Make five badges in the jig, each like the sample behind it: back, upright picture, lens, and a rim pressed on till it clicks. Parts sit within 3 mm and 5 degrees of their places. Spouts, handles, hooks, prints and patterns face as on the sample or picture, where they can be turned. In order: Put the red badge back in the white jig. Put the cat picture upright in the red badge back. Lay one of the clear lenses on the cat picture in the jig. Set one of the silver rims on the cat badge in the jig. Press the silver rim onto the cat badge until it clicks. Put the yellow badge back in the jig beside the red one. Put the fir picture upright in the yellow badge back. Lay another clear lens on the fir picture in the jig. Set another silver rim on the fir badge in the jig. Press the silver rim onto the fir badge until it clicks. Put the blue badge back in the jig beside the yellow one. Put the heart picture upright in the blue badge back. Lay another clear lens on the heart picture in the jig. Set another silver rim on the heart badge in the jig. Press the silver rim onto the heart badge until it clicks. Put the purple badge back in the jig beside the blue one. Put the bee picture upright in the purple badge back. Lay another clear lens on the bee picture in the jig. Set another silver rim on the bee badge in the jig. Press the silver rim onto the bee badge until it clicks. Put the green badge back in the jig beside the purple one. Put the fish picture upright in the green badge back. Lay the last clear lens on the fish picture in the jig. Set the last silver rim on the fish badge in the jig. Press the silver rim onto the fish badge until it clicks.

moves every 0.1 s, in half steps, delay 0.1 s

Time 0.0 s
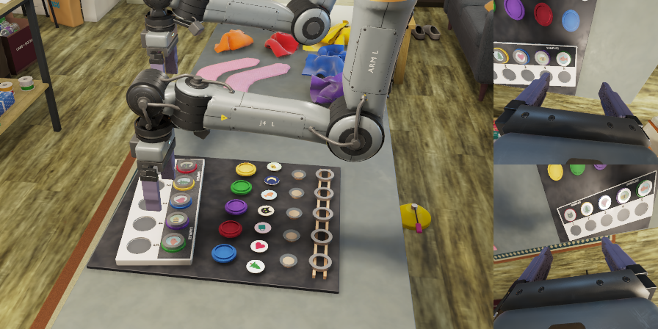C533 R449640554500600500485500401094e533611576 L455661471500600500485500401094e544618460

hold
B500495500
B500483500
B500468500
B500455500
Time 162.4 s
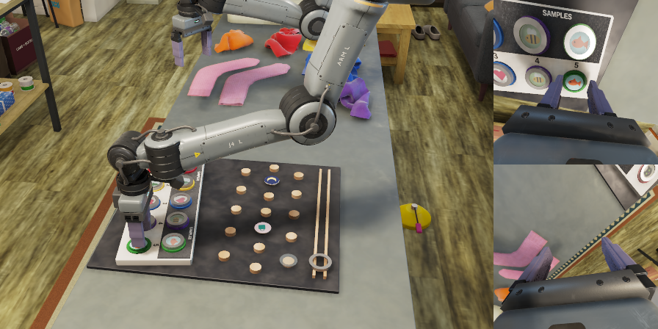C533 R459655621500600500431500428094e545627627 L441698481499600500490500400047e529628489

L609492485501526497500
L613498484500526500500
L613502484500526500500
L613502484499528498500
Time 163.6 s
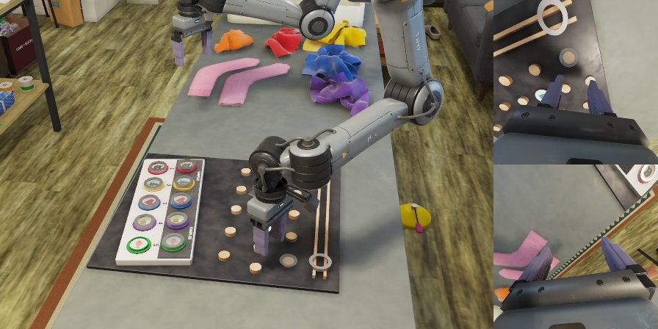C533 R459654621500600500431500428094e545627627 L511697472500600500436500423047e585626505

L527528497500512500500e540480446
L509522501e520486466
L503512501e505494483
L500504500e498500494
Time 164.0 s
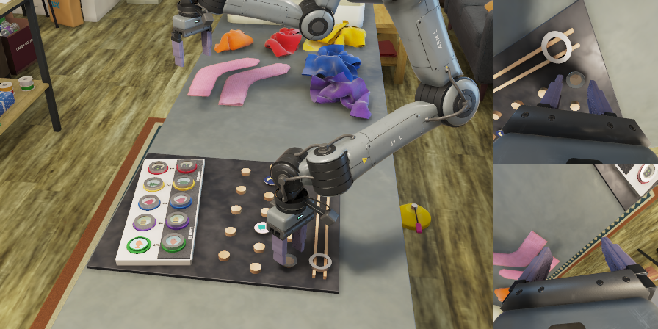C533 R460655621500600500431500428094e545627627 L519703471500600500428500430047e596622494

Le497500499
hold
hold
L500510500
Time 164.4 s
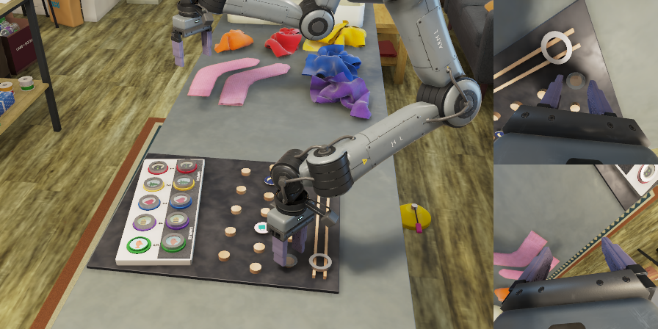C533 R460655621500600500431500428094e545627627 L519703471500600500429500430047e596622493

L500520500
L502518499
L500508500
hold
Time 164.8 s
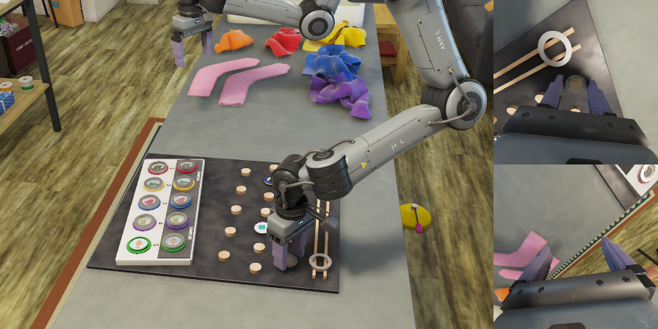C533 R460655621500600500431500428094e545627627 L519706471500600500429500430047e597621489

hold
L500500500502500499489
hold
L498500501500500500500
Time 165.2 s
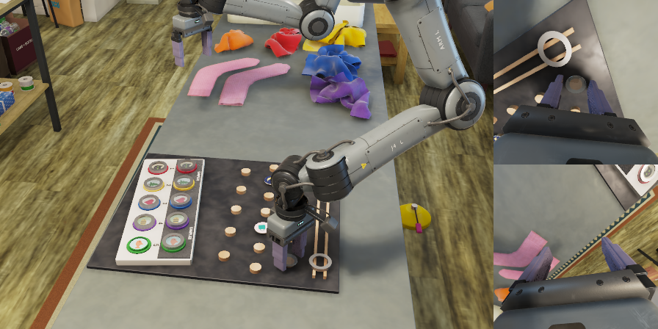C533 R460655621500600500431500428094e545627627 L519706471500600500429500430047e596621490

hold
hold
L500500500500500500497
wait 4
L500490500
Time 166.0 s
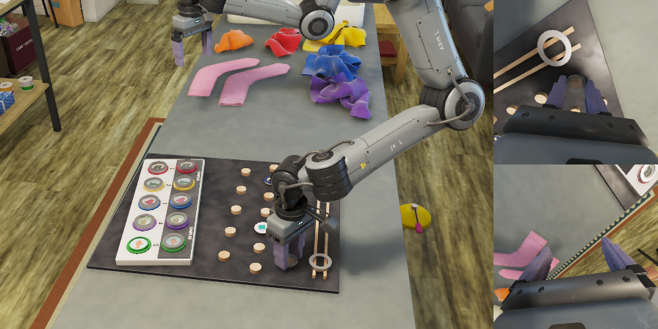C533 R460655621500600500431500428094e545627627 L519707471500600500428500430037e596621490

L496476501
L478464503
L458458506
L432464511
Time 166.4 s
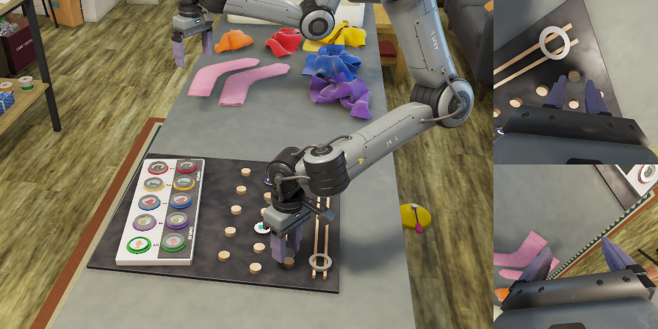C533 R460655621500600500431500428094e545627627 L516701471500600500428500430037e593623495

L412476514
L401488513
L401496513
L401498513
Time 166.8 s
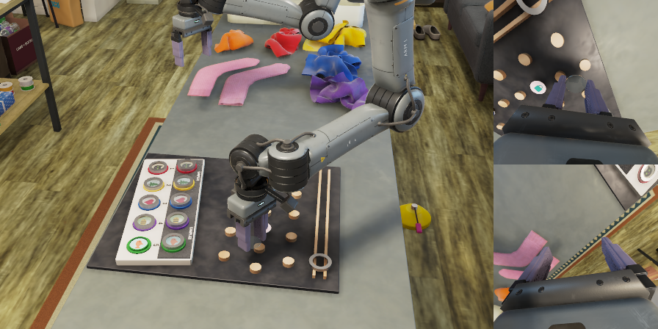C533 R460655621500600500431500428094e545627627 L497696474500600500428500430037e573630504

L401498513
L401498513
L401500513
L401500513
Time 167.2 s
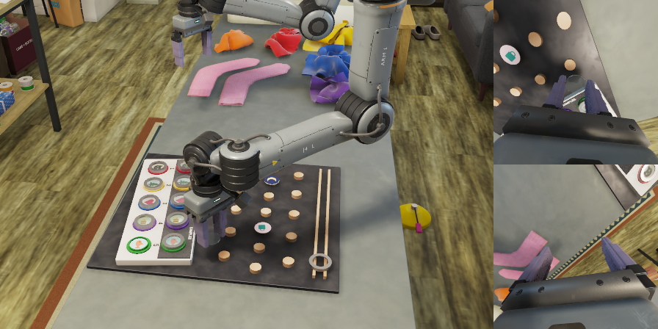C533 R460655621500600500431500428094e545627627 L475696477500600500428500430037e557632498

L401500513
L402500515
L402504515
L408510515
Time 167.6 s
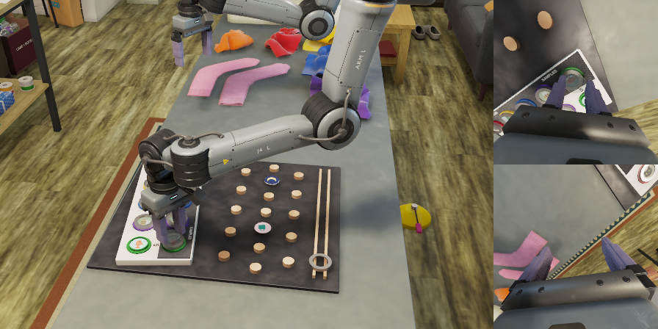C533 R460655621500600500431500428094e545627627 L453696480500600500428500430037e538631489

L419516511
L444524509
L470526504
L490522501
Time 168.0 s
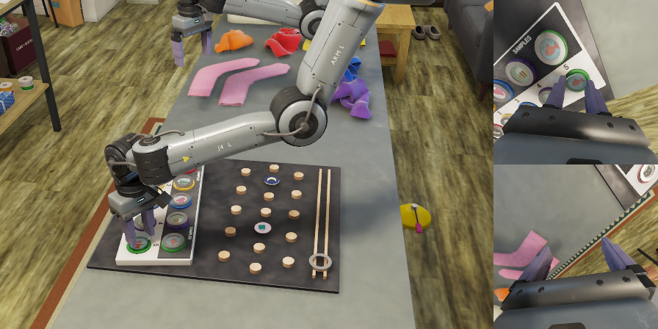C533 R459655621500600500431500428094e545627627 L437700482501600500429500430037e522624483

L498514501
hold
hold
L500500500
hold
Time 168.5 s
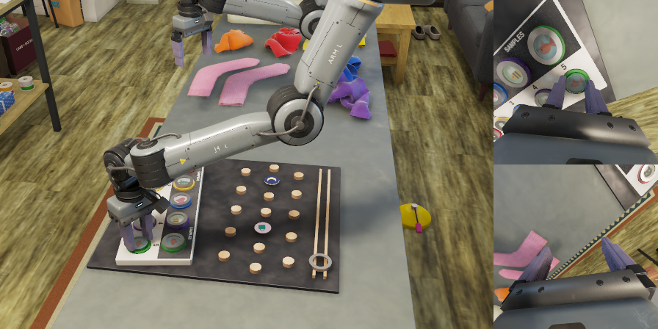C533 R460655621500600500431500428094e545627627 L437703482500600500428500430037e520623482

L500500500500500500510
hold
hold
hold
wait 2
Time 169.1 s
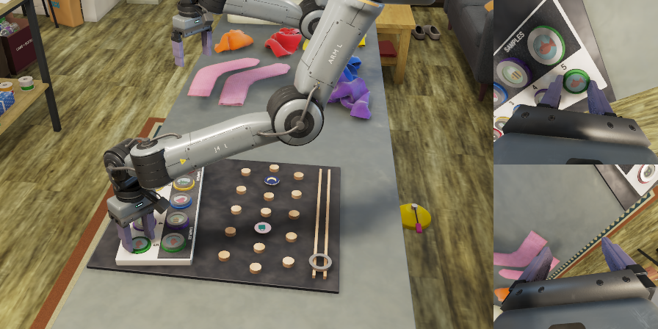C533 R460655621500600500431500428094e545627627 L437703482500600500428500430047e520623482

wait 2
L501488502
L506478500500500500511
L528474496
L554474492
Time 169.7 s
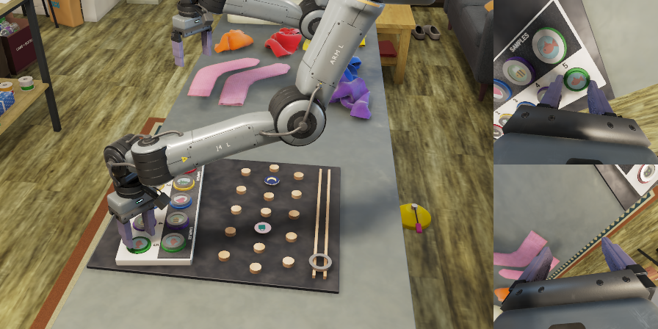C533 R459655621500600500431500428094e545627627 L438700482500600500428500430047e521624482

L581482489
L597490485
L605496485
L607500484
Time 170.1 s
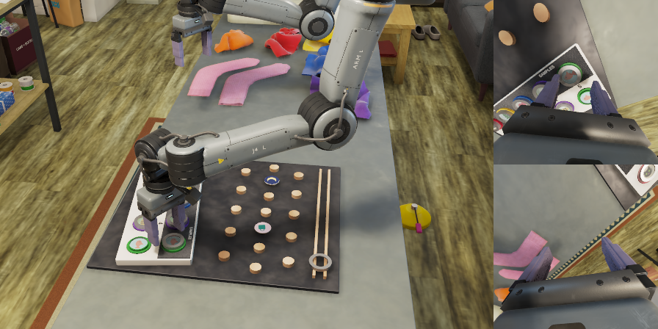C533 R460655621500600500431500428094e545627627 L453696480500600500428500430058e537630488

L605500485
L603500485
L602502484
L602502484
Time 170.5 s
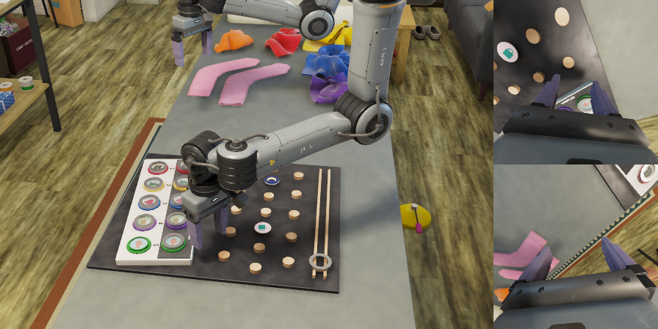C533 R460655621500600500431500428094e545627627 L479696476500600500428500430058e556633497

L603500485
L601500486
L603502485
L603502485
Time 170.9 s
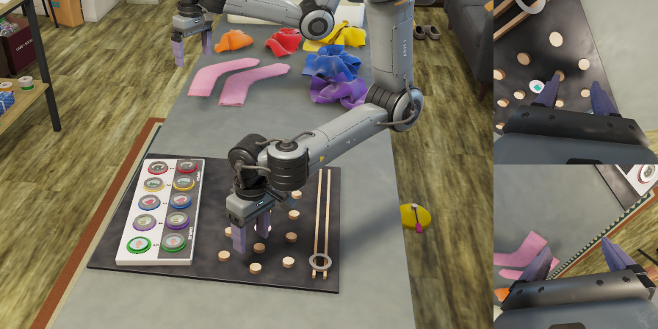C533 R460655621500600500431500428094e545627627 L502696473500600500428500430058e573630505

L603502485e584472492
L600504484e595462463
L594508484e603452454
L585514488e593448463
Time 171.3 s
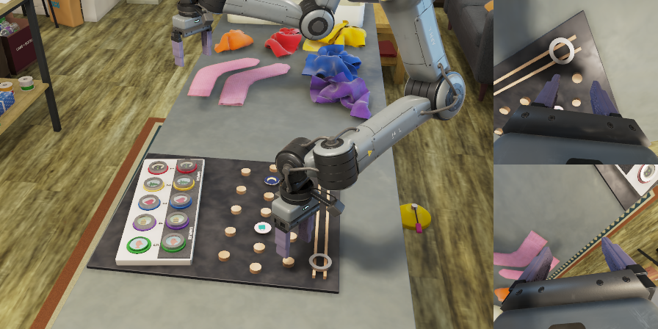C533 R460655621500600500431500428094e545627627 L524696469500600500428500430058e592623503

L561522494
L534524495
L514520497
L504512501
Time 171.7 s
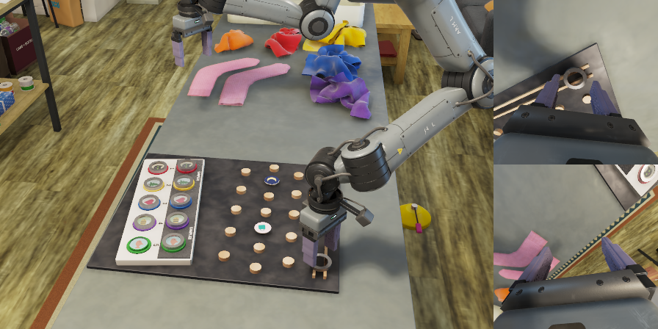C533 R460655621500600500431500428094e545627627 L536701468500600500428500430058e608614496

L501506502
hold
hold
L500510500
